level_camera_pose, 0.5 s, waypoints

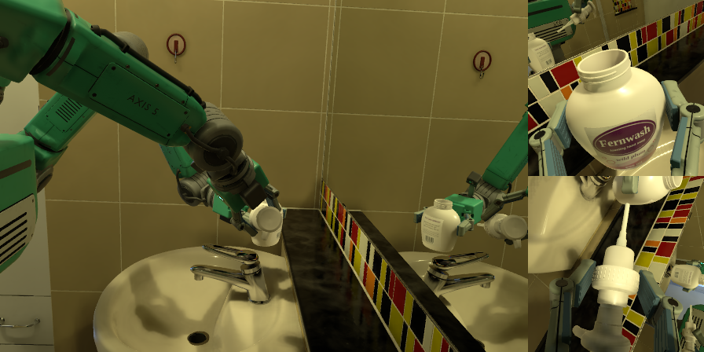R 7 226 710, 36 70 61, 69 -64 33, 44. L 27 283 886, 81 14 -57, -58 0 -81, 86. Base. Camera 384, 1 21 98, 100 -5 0
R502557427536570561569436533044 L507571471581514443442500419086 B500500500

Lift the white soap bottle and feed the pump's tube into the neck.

R483543409537571560514432572036 L497571447574514434434500425056
